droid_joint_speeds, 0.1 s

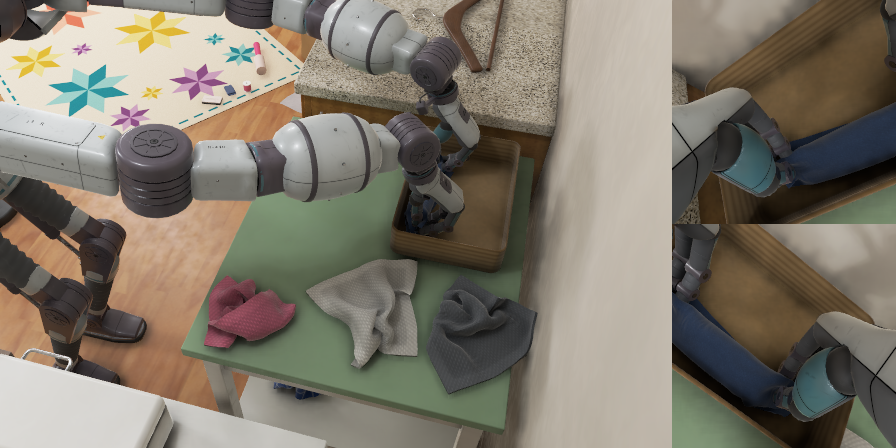R joints 114 4 -97 40 -97 64 -145, 964 60 38, -32 1 -95, 95 10 -31, 0, tips 22 50 152, 29 71 154, 6 67 153. L joints 105 26 -74 48 67 -72 22, 976 252 35, -32 1 -95, -95 -2 32, 0, tips 22 -50 152, 30 -70 154, 6 -67 153. Torso joints 406. Camera 1004 -855 1079, -16 63 -76, 97 23 -1

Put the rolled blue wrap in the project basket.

[-0.03, -0.14, 0.04, -0.32, 0.08, 0.07, -0.21, 1.00, 0.000, 0.000, 0.000, 0.000, 0.000, 0.000, 0.000, 0.000, 0.000, 0.05, -0.18, 0.01, -0.35, 0.08, -0.11, -0.20, 1.00, 0.000, 0.000, 0.000, 0.000, 0.000, 0.000, 0.000, 0.000, 0.000, 0.000]
